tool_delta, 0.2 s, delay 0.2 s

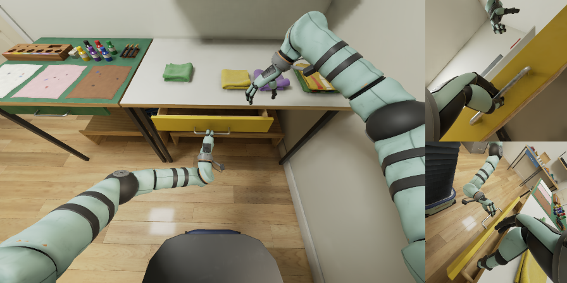R 179 353 406, 22 98 0, -97 22 -6, 68, tips 13 -1 104, 18 79 105, 4 80 105. L -8 534 389, 8 34 94, -3 94 -34, 0, tips 12 -36 103, 17 -40 103, 4 -35 102. Base. Head 0 41. Camera 1224, 0 85 53, 100 0 0

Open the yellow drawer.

R501500499500500500501t500500500i500500501 L502502488500500500501t506465477i498521487m501507495 B500500500 E500500
